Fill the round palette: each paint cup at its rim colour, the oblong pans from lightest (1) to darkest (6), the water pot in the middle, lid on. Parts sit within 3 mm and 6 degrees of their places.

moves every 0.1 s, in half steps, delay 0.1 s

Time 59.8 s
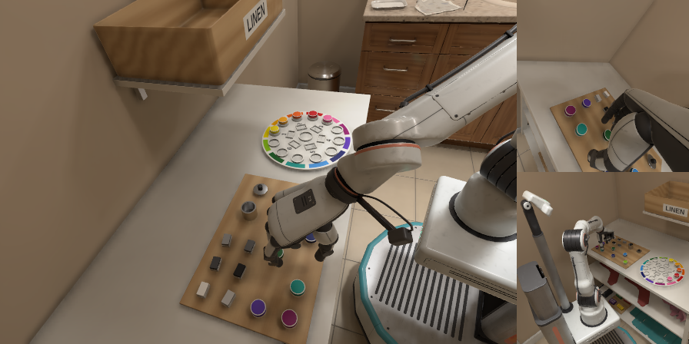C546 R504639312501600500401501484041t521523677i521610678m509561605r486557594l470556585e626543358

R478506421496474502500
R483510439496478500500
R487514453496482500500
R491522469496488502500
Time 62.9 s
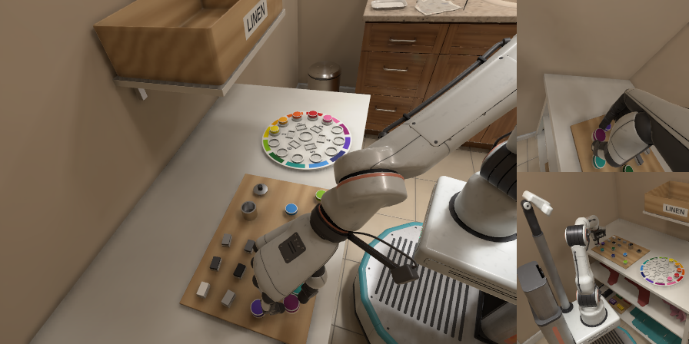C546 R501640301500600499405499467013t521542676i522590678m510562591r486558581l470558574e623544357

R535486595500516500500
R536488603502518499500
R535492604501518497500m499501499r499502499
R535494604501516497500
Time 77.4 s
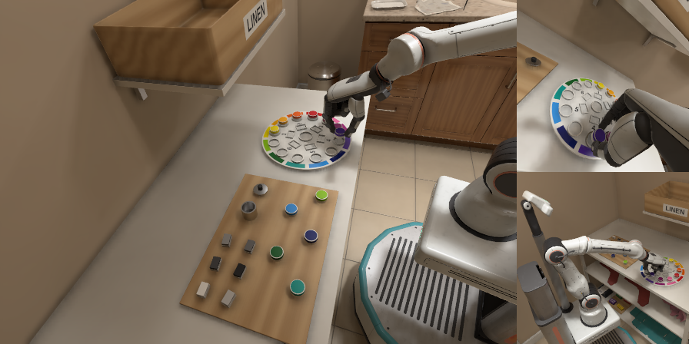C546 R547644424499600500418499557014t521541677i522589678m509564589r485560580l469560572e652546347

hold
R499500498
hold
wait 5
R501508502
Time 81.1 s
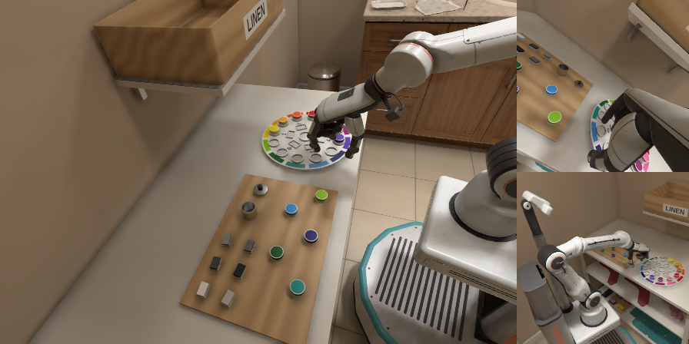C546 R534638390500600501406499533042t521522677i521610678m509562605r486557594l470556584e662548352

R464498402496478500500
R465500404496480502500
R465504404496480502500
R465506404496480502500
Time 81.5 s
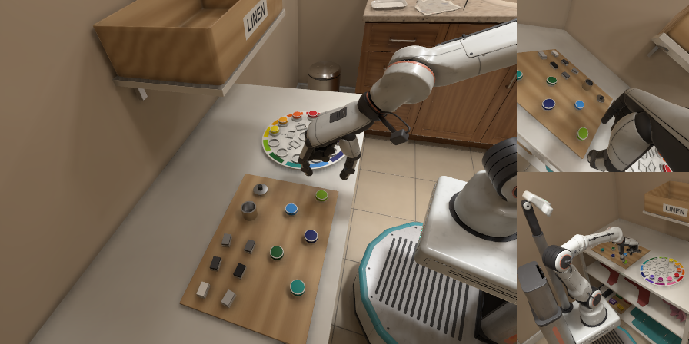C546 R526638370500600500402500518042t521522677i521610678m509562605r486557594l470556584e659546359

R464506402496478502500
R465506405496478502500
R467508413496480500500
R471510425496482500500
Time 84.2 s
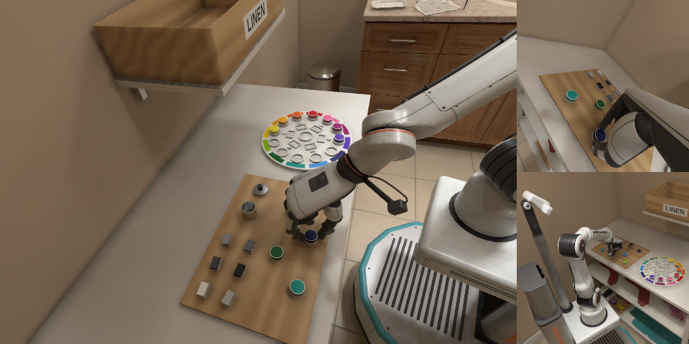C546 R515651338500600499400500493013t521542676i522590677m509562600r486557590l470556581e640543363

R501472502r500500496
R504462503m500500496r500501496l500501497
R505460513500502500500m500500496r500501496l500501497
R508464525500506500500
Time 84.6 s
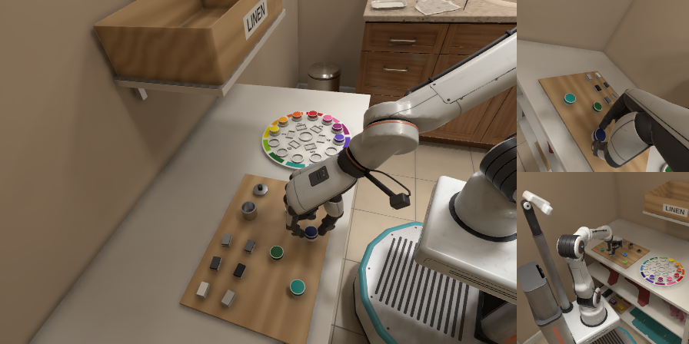C546 R515645339499600499400499493013t521542676i522590677m510562595r486557585l470557576e644543363

R515472544500512500500m500501496r499501497l500501497
R523476562500516500500
R526480579502518499500r499502498
R530484590502518499500m499501498l500501499
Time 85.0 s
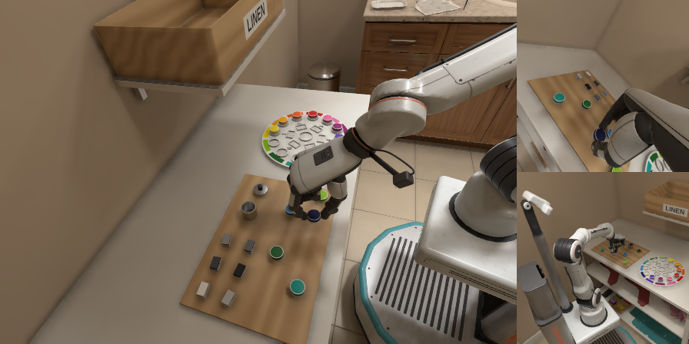C546 R518639349499600498400499503013t521542676i522590677m510563590r486558581l469559573e652544363

R531490596502518499500
R532494598501520497500r500502499
R531496596502520499500
R533500596502520499500
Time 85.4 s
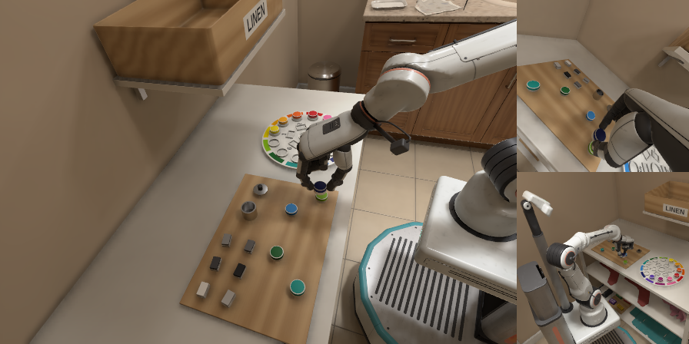C546 R525637369499600498401499517014t521542676i522590677m509564588r486560580l469560572e659546358

R533502596504520498500
R532502598504520498500
R532504598504520498500
R532506594502520499500
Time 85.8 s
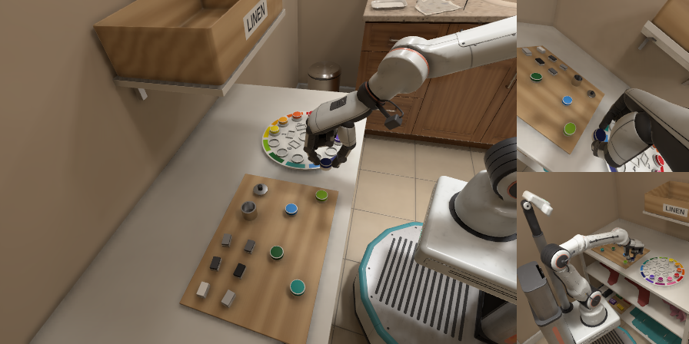C546 R531637390499600498405499531014t521542676i522590677m509564588r486561580l469560572e659547352

R530510586502520499500
R525510575504518498500
R521514563504514498500
R516518548504512498500
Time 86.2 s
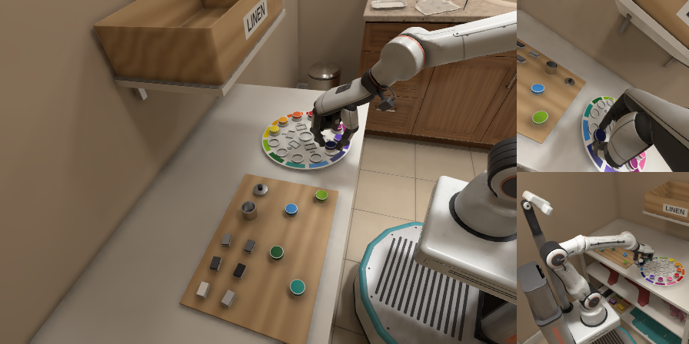C546 R537639407499600498410500544014t521542676i522590677m509564588r486561580l469560572e656546349

R511524530
R505526518502504499500
R502518508
R502508504502502499500
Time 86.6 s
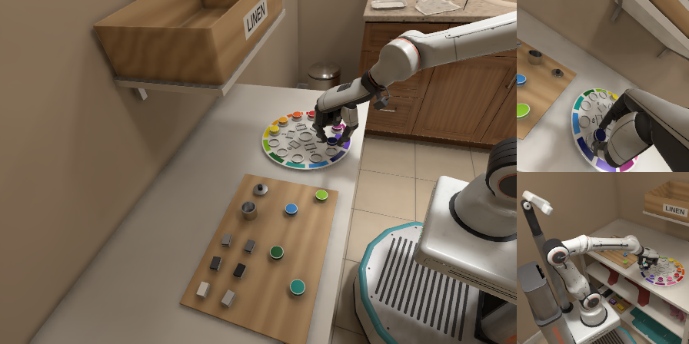C546 R539644413499600498412500548014t521542676i522590677m509564588r486561580l469560572e653546350

hold
hold
hold
hold
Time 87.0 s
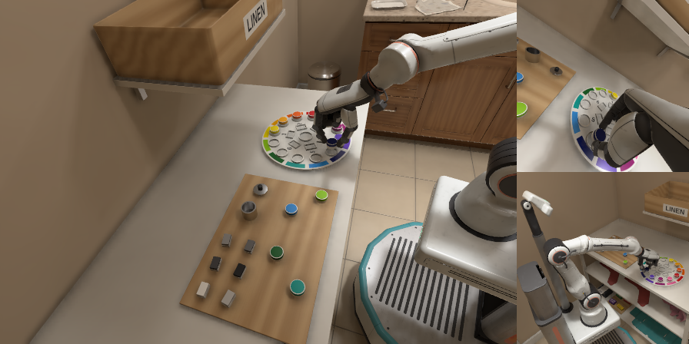C546 R539644413499600499412500548014t521542676i522590677m509564588r486561580l469560572e653546350

hold
R502508499
R502518499
R502520499
R500518500
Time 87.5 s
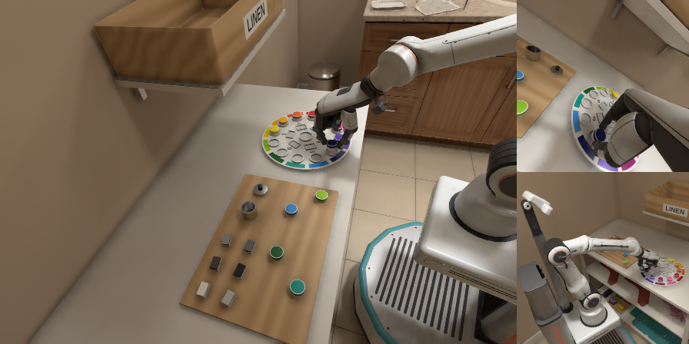C546 R539647413500600499412500548014t521542676i522590677m509564588r486561580l469560572e652545350

R502514499
R502512499
R500506500501500502500
hold
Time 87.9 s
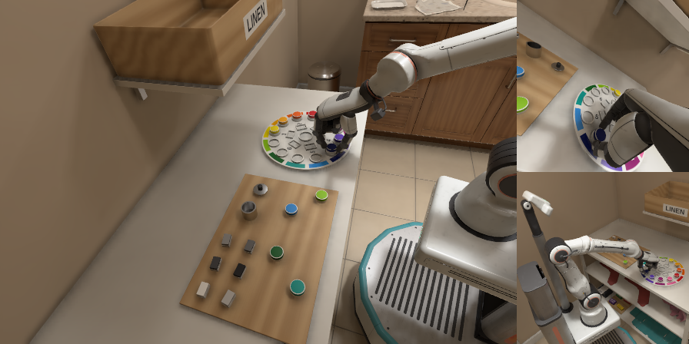C546 R539650413499600499412500548013t521542676i522590677m509564588r486561580l469560572e651545351

hold
hold
R501500502t500504499i500496499
Rt500501500i500499500
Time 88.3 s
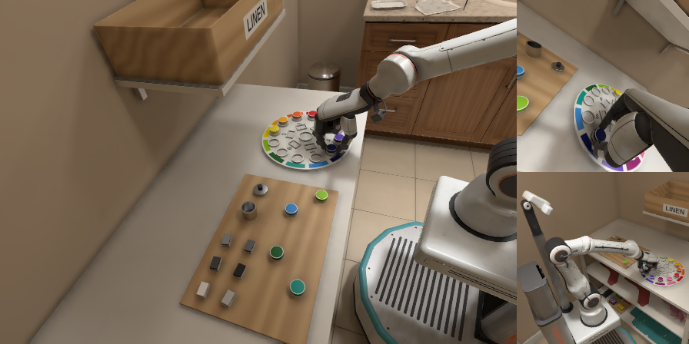C546 R539650412499600499412499548014t521542676i522590677m509564588r486561580l469560572e651545351

Rt500499500i500501500
Rt500498500i500502500
R500492500t500498500i500502500
R502482499t500497500i500503500
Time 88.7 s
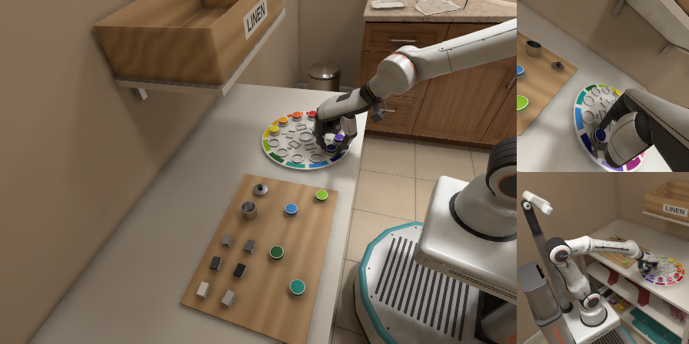C546 R539650413499600499412499548017t521540676i521592678m509564588r486561580l469560572e651545351

R502470499t500492500i500509500m500499506r500499502l501498504
R500464500t500486500i500514500r500497509l500498504
R494468492499498498500t500487500i500513500m500497511r500499507l501497508
R487476480499494498500i500508500m500499510r500499504l500499505
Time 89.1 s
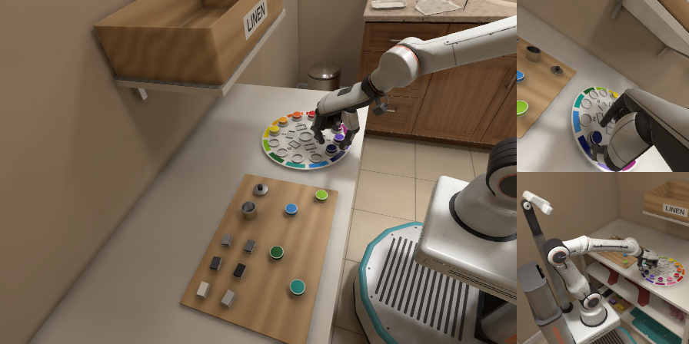C546 R539644412499600500412499548033t521529676i521604678m509562594r486558586l469558576e654546349

R477480463500488500500m500500509r500500503l500500504
R467482449500486500500l500500502
R458484436500484500500r500500503l501500502
R453488425498482501500t500499500r500500503l501500502
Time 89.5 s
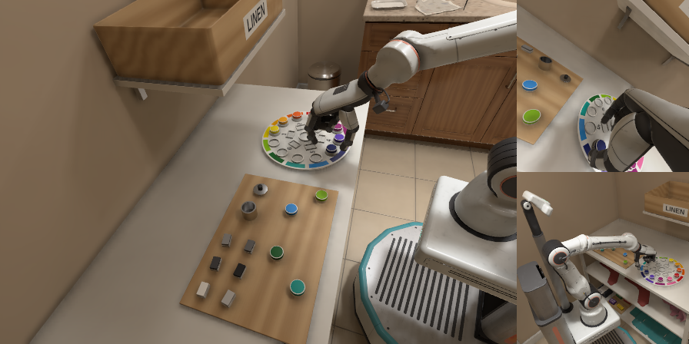C546 R533640403500600500409499540041t521523676i521609678m509562605r486558590l469557581e655546352

R451492422498482501500l501500502
R449496422498482501500m500500501r500499502
R450498420496482502500r500499502l500499501
R451502422496482502500l500499501
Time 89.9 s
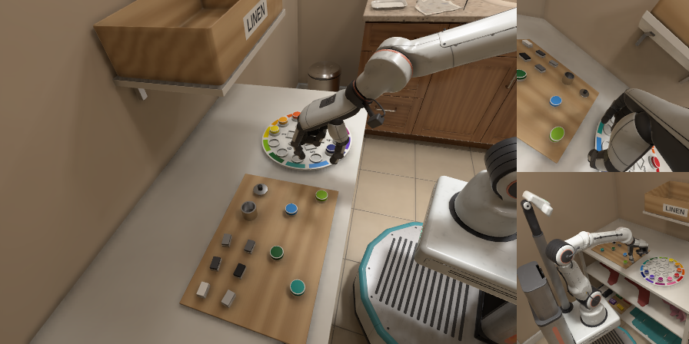C546 R522638386500600500404500528041t521523676i521610678m509562605r486558593l470556584e651544358

R451504422498480501500
R449504423498480501500
R455506429496482502500
R462508439496484502500
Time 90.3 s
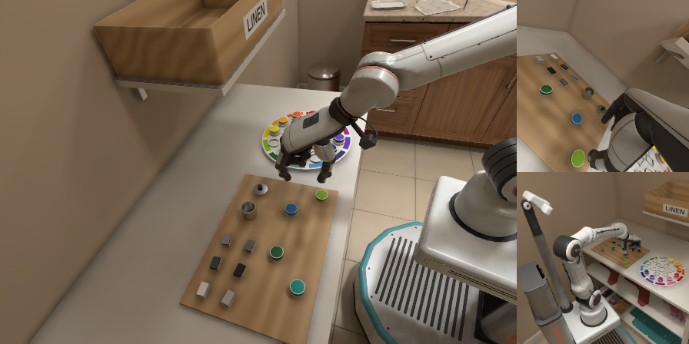C546 R511639370501600501401500514041t521523676i521610678m509562606r486557594l469555584e642543361

R469512453496486502500
R477516464497490504500
R486524478496494502500
R494524488498496501500
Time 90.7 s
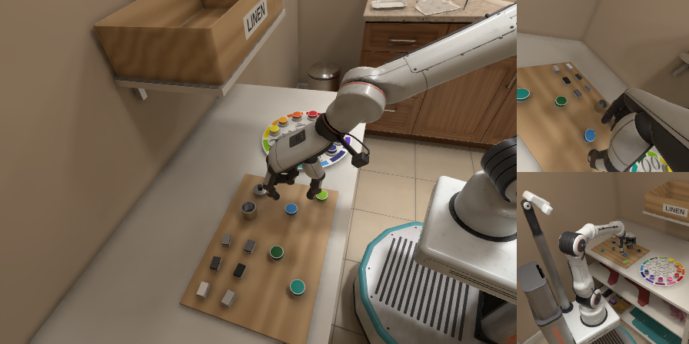C546 R505642360500600500400500504041t521523676i521610678m509562606r486557594l469555584e635543362

R497516495
hold
hold
hold
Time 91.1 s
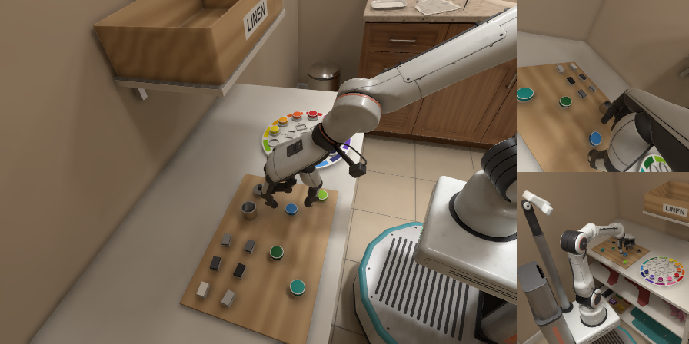C546 R504645358500600500400500503041t521523676i521610678m509562606r486557594l469555584e634543362

hold
hold
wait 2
R501514502t500506500i500495500
R502530504t500512500i500489500
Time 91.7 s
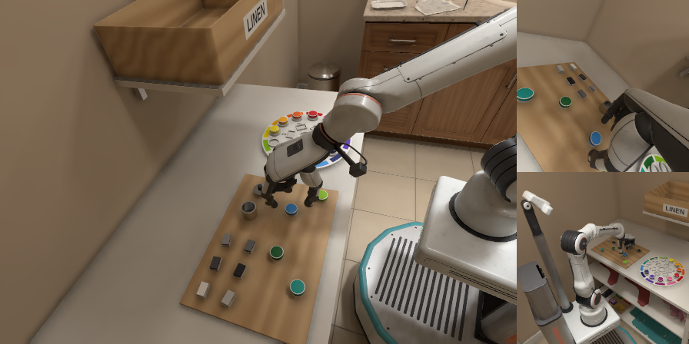C546 R504646359500600499400500503040t521524676i521608678m509562606r486557594l469555584e633543362

R502530504498500501500t500512500i500489500
R501518502t500511500i500489500
R503508501t500509500i500489500
Rt500509500i500490500
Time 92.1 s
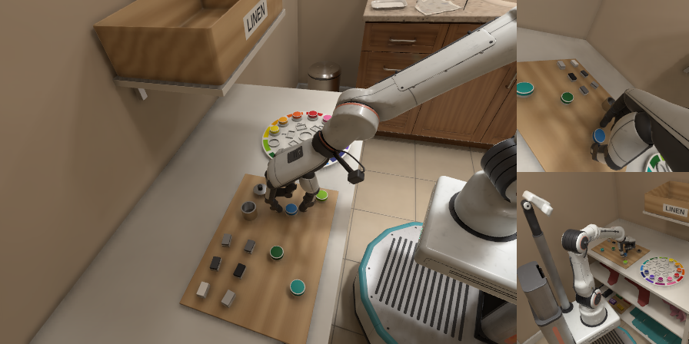C546 R504651359500600499400500503017t521539676i522594678m509562606r486557594l469555584e631543362

Rt500501500i500498500m500500499
Rt501504499i501495498m500500496r500500497l501500497
Rt501507498i501491497m500499495r500500496l501501496
R501492502t501508498i501492498m500500495r500500496
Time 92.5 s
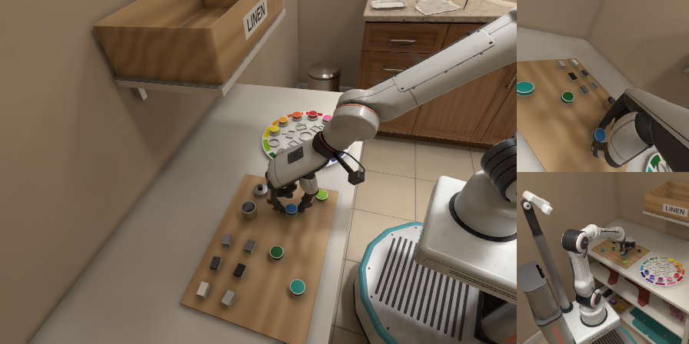C546 R504651359499600499400500503013t521541676i522590677m509562602r486557591l470556582e632543362

R501484502t501509498m500500495r500500496l501501496
R503470501i501492498m500500496r500500496
R504462503m500500496r500501496l501501497
R505462511500502500500m500500496r500501496l500501497
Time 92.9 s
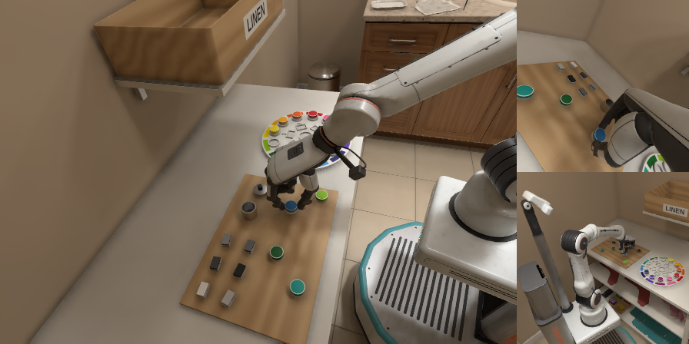C546 R505646359499600499400499503013t521542676i522590678m509562597r486557586l470557578e634543362

R512466523500506500500m500500496r499501496l500501497
R520470539500510500500m500500496r499501496l500501497
R526474556500512500500
R534482570501514497500m500501497r500502497l500501498
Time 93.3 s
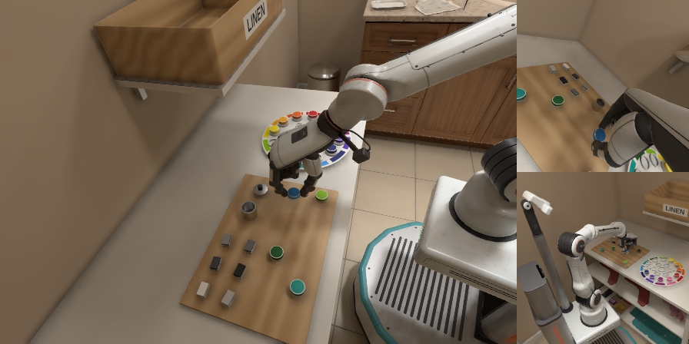C546 R508639367499600498400499510013t521542676i522590678m509562592r486558582l470559574e640543361

R537486578501516497500
R540492583500518500500m500502498r500502498
R540496587502518499500
R539500586502516499500
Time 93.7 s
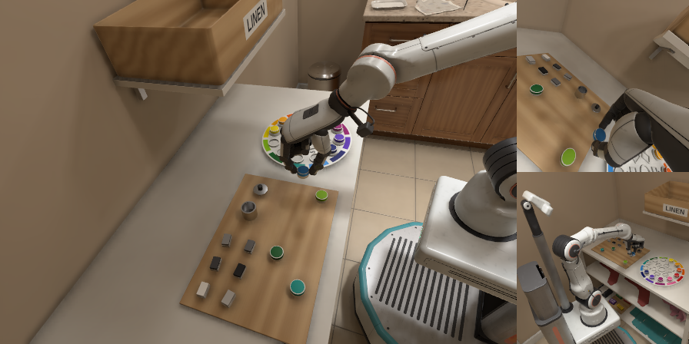C546 R516638384499600498403499522014t521542676i522590678m509564589r486560579l469559573e646544359

R538504584502516499500
R536506576502516499500
R532508567504516498500
R524514553504512498500
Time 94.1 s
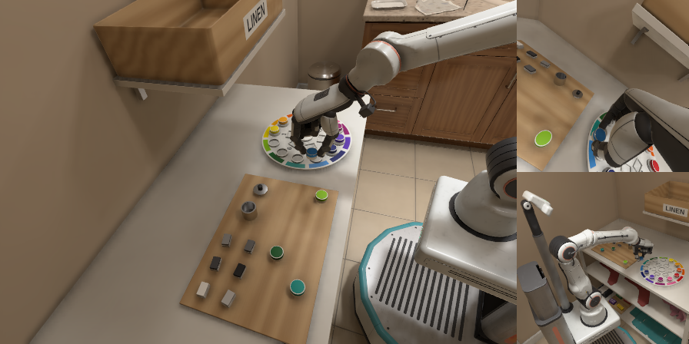C546 R524639400498600498406499534014t521542676i522590678m509564589r486561579l469559573e648544356

R518518540502510499500
R513524525502506499500
R508526516502504499500
R505518509
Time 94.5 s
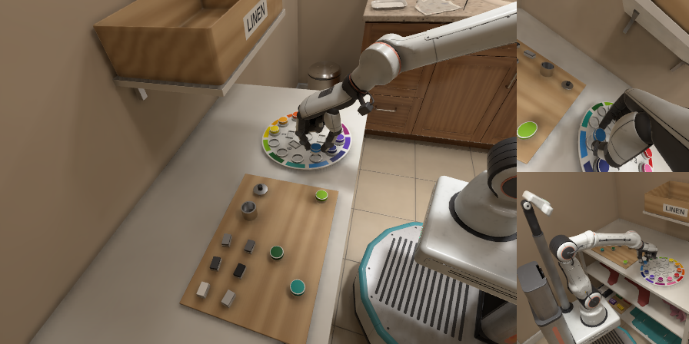C546 R526644406499600498408499539014t521542676i522590678m509564589r486561579l469559573e646544356

hold
hold
hold
hold
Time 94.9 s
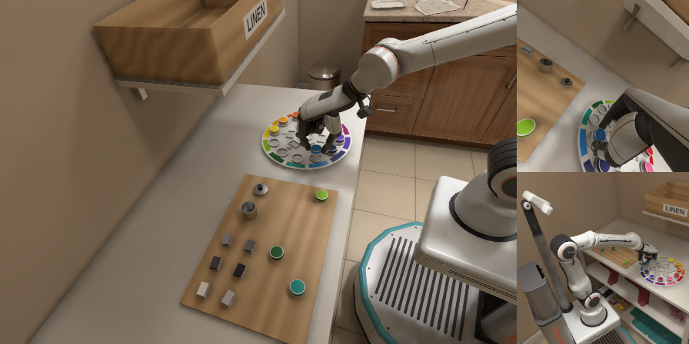C546 R527644407499600499408499539014t521542676i522590678m509564589r486561579l469559573e646544356

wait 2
R500508500
R502518499502500499500
R502522499
R500518500
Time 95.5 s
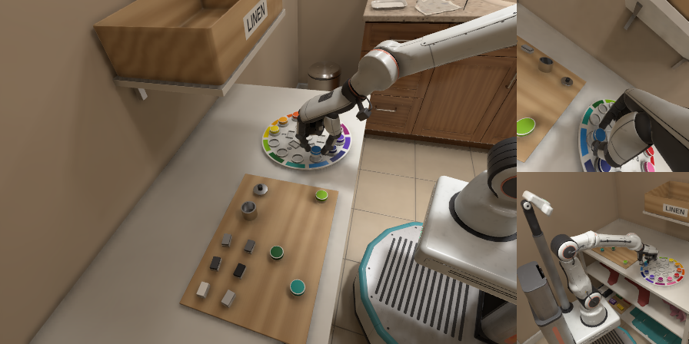C546 R527647407499600500408500539014t521542676i522590678m509564589r486561579l469559573e645544356

R500514500
R502512499
hold
hold
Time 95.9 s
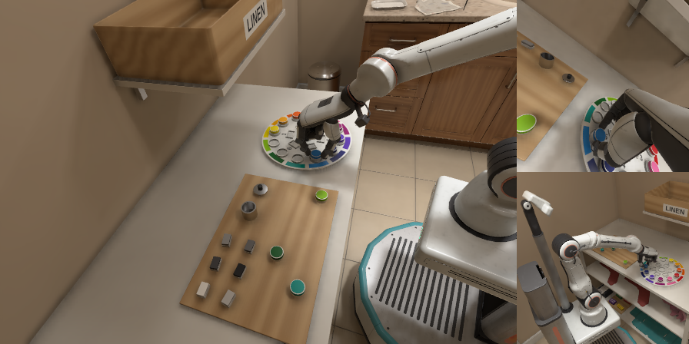C546 R527650407499600500408500539014t521541676i522590677m509564589r486561579l469559573e644543357

hold
R501500502t500507499i500494499
R501502502t500502500i500498500
Rt500499500i500501500
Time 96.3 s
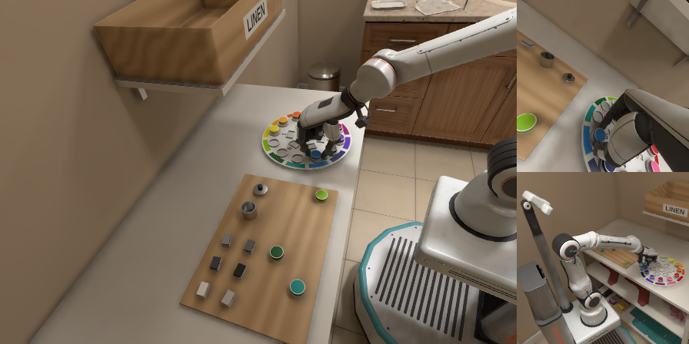C546 R527650407499600500408500539015t521541677i522591678m509564589r486561579l469559573e644543357

R500498500t500499500
R502492499t500498500i500502500
R502482499t500498500i500502500
R501470502t500494500i500506500m500499502r500499502l500499502
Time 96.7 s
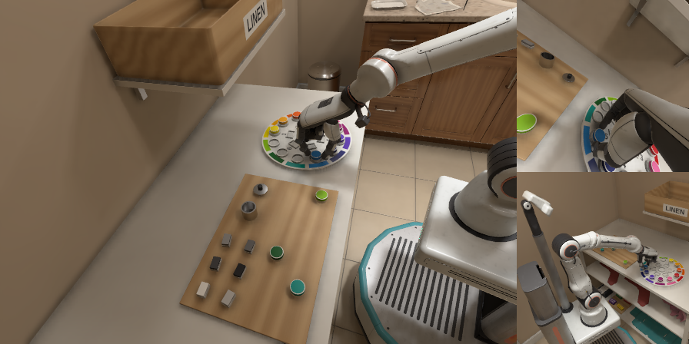C546 R527649407499600500408499539018t521539677i522593678m509564589r486561579l469559573e645543357

R500464500t500489500i500511500m500499508r500496504l500500504
R498466487500498500500t500486500i500515500m500497511r500498508l500499505
R495474473500494500500m500498510r500499506l500499505
R491480455500490500500m499500508r500500504l501497507
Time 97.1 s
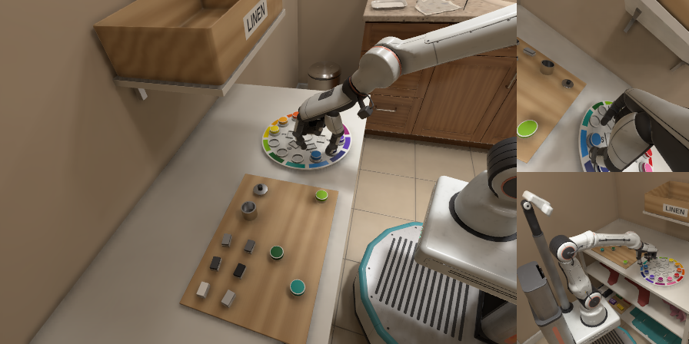C546 R526642404499600500407499537038t521525677i522608678m509561600r486558587l469558578e648544355

R487484439497486499500r500500503l501497504
R482484420497484499500m500501503r500500503l501498504
R480486407500484500500r500500503l501500502
R479488401500484500500r500500503
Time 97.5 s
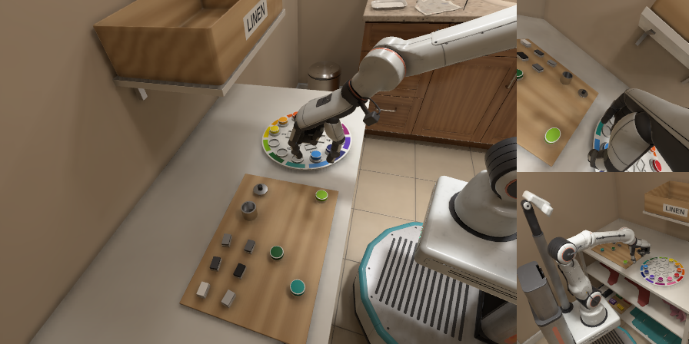C546 R522639388500600500404499527041t521523677i522609678m509562605r486557591l470555584e651544357

R479492401498482501500r500500503
R478496404496482500500
R478496399496482500500
R478498399498482501500
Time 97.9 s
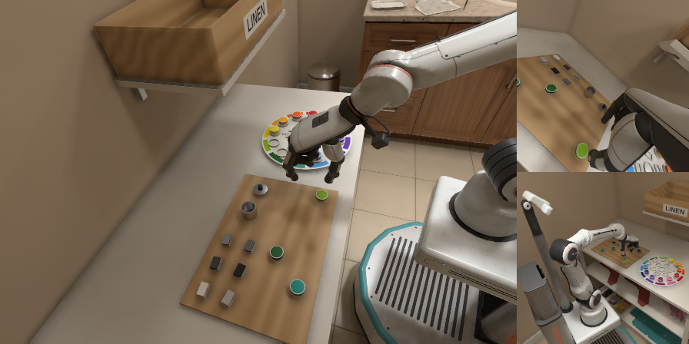C546 R517637367500600500401500514041t521523677i522609678m509562605r486557593l470556584e650544361

R479498401498482501500
R478500404496484500500
R478502404496484500500
R479504401496482502500
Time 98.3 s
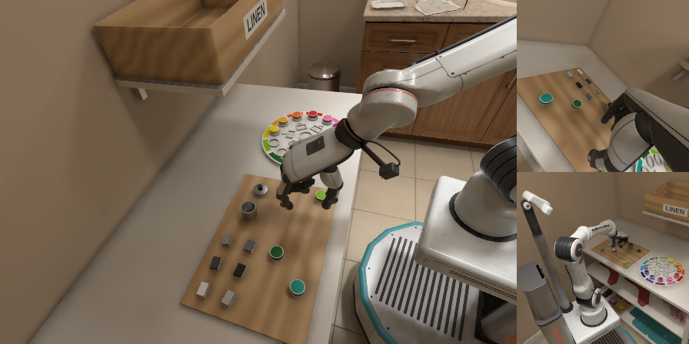C546 R512637345500600501400500502041t521523677i522609678m509562605r486557594l470556584e644543363

R479504401496482502500
R478506404496482502500
R479508405497482499500
R482508411497484499500
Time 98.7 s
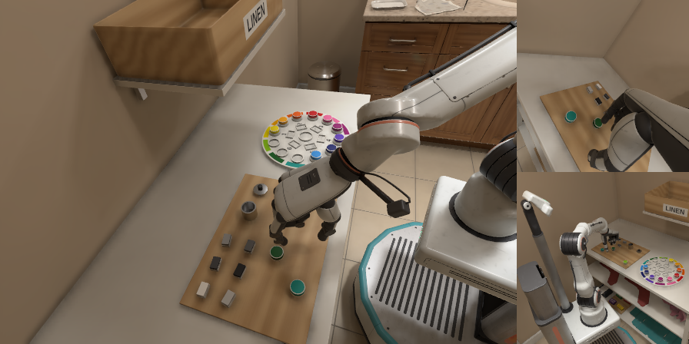C546 R508639324500600501401500488041t521523677i522609678m509562605r486557594l470556584e634543362

R483508423496484502500
R486512442496486502500
R492516457496490502500
R494522471
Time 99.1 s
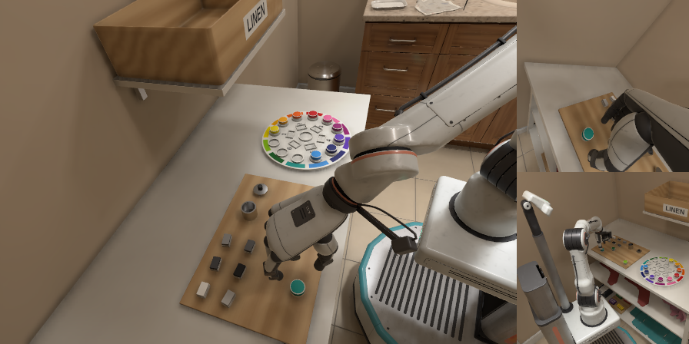C546 R505641310500600500402500479041t521523677i522609678m509562605r486557594l470556584e627543359

R496524484498498501500
R499516494
R500504500498498501500
hold
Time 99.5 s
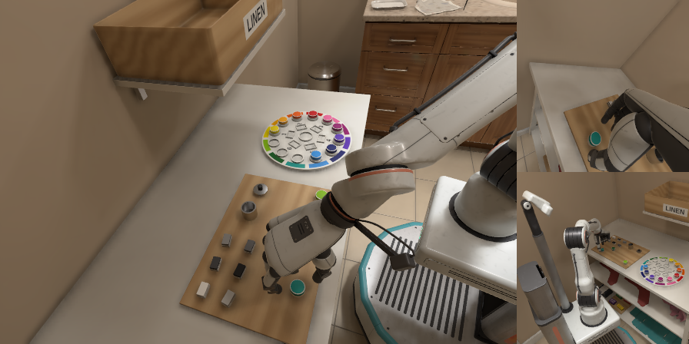C546 R504645308500600500403500477041t521523677i522609678m509562605r486557594l470556584e624543358

hold
hold
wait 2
R503516501t500507500i499495500
R503532501t500512500i499489500
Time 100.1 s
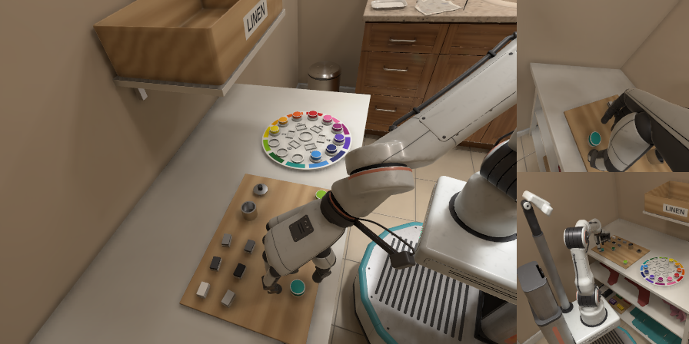C546 R504645308499600499403499477041t521523677i522609678m509562605r486557594l470556584e624543357

R503532501t500513500i500489500
R501518502t500511500i500488500
R501506502t500510500i500488500
Rt500501500i500498500
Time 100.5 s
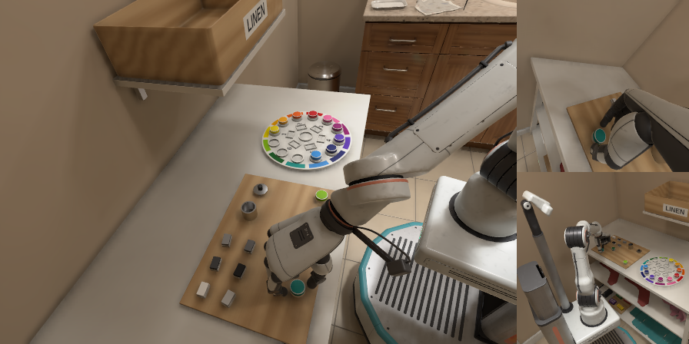C546 R504651308500600499403500477018t521539677i521595678m509562605r486557594l470556584e622544357

Rt501505499i501495499m500500498r500500498l500500498
Rt501509498i501492498m500499495r500500496l501500496
Rt501510498i501490498m500500495r500500496
Rm500500495r500500496l501501496
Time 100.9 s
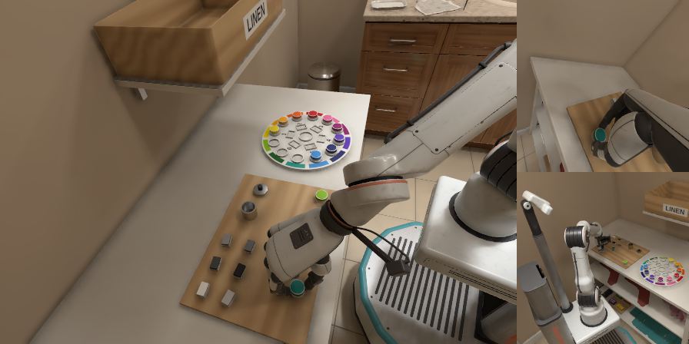C546 R504651308500600499403500477013t522542676i522591678m509562602r486557590l470556581e622544357

R503498501t500510498i501491498m500500496r500500496l501501496
Rm500500496r499500496
Rm500500496r499501496l500501497
R501498502t501509498m500500496r500501496l500501497
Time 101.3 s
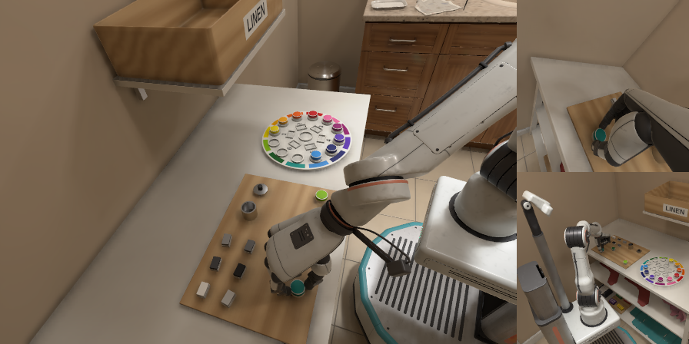C546 R504651308500600499403499477012t521542677i522591678m509562596r486557586l470557577e622544357

Rm500500496r500501496l500501497
Rm500500496r500501497l500501497
R501494502
R503488501m500502498r499502498l500501499
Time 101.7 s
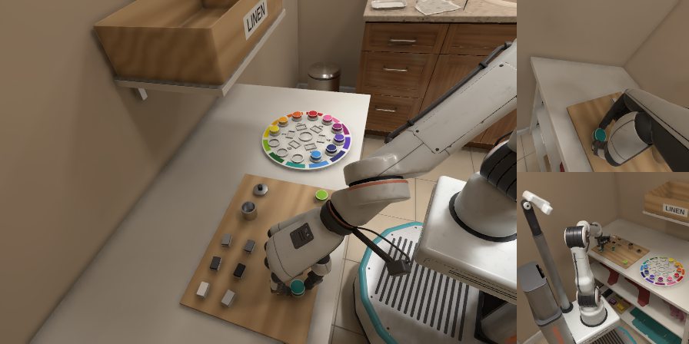C546 R504651308500600499403500477012t521542677i522591678m510562591r486558581l469559573e623544357

R503478501
R501466502
R502460508499502498500m500500499r500502499
R504464521499506498500
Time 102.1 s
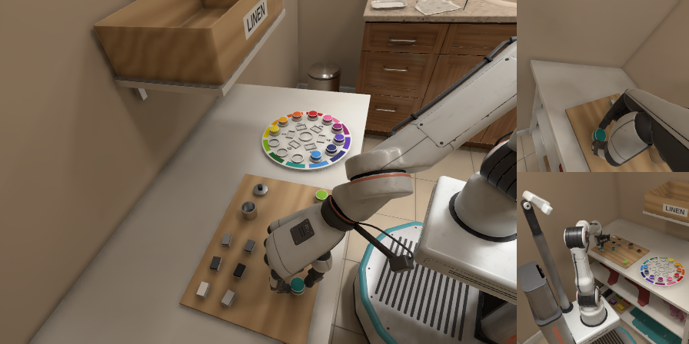C546 R504646308500600499403499477013t521542677i522591678m510564589r486560580l469559572e625543358

R504468538500512500500
R506472555500518500500
R508476572500522500500
R508480590500524500500
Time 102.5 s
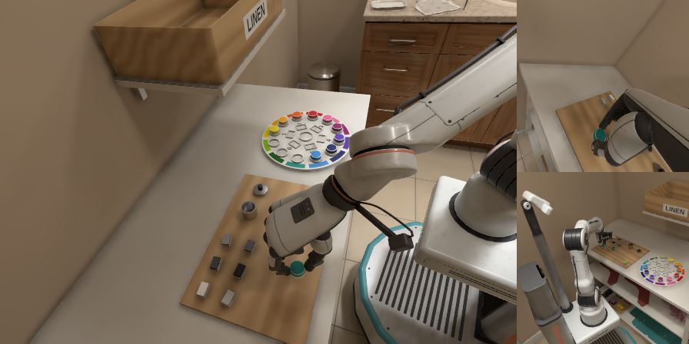C546 R505639317500600498401500487013t521542677i522591678m510564589r486561579l469559572e631543361

R510486598502524499500
R510490600502526499500
R510494600502526499500
R510494603502526499500
